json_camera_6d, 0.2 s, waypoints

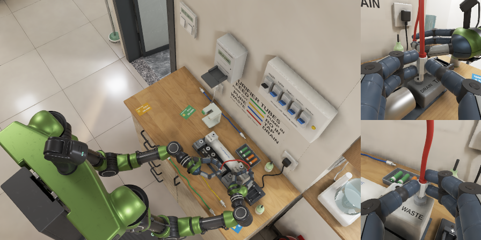R 321 252 1621, 49 -66 57, 87 30 -39, 5, tips 0 -10 142, 12 12 147, -12 12 147. L 184 237 1618, 99 12 -9, -15 88 -46, 8, tips 0 14 145, 12 -11 146, -12 -11 146. Base. Camera 2511, -1 -49 -87
{"right": {"position": [0.321, 0.252, 1.621], "rotation": [-0.086, -0.690, -0.718, 0.869, 0.301, -0.393], "gripper": 0.005, "thumb": [0.000, -0.010, 0.142], "index": [0.012, 0.012, 0.147], "middle": [-0.012, 0.012, 0.147]}, "left": {"position": [0.184, 0.237, 1.618], "rotation": [-0.021, -0.465, -0.885, -0.150, 0.877, -0.457], "gripper": 0.008, "thumb": [0.000, 0.014, 0.145], "index": [0.012, -0.011, 0.146], "middle": [-0.012, -0.011, 0.146]}, "base": [0.000, 0.000, 0.000]}

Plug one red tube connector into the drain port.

{"right": {"position": [0.321, 0.258, 1.633], "rotation": [-0.081, -0.692, -0.717, 0.870, 0.302, -0.390], "gripper": 0.000, "thumb": [0.000, 0.015, 0.127], "index": [0.012, -0.015, 0.133], "middle": [-0.012, -0.015, 0.133]}, "left": {"position": [0.185, 0.237, 1.618], "rotation": [-0.021, -0.465, -0.885, -0.150, 0.877, -0.457], "gripper": 0.000, "thumb": [0.000, -0.002, 0.138], "index": [0.012, 0.003, 0.140], "middle": [-0.012, 0.003, 0.139]}, "base": [0.000, 0.000, 0.000]}
